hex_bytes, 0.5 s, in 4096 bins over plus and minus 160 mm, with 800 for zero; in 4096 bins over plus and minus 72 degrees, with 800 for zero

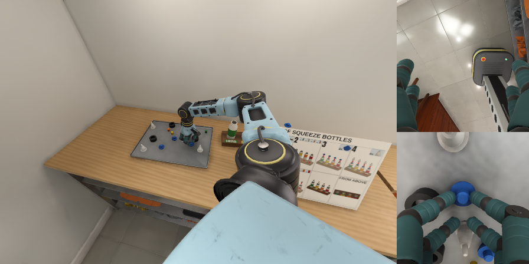R -56 594 533, 0 100 0, -69 0 -72, 15, tips 19 -16 131, 19 16 132, -19 13 131, -19 -12 131. L -525 360 -127, 0 100 0, 58 0 81, 112, tips 19 66 131, 19 -66 131, -19 -66 131, -19 66 131. Base. Head -54 44. Camera 624, 0 70 72, 100 0 0

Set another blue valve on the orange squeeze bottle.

800800800800800800DA38008008008008007FA8007BA800800842800800800800800800800000800800800800800800800800800800800800800800800800800
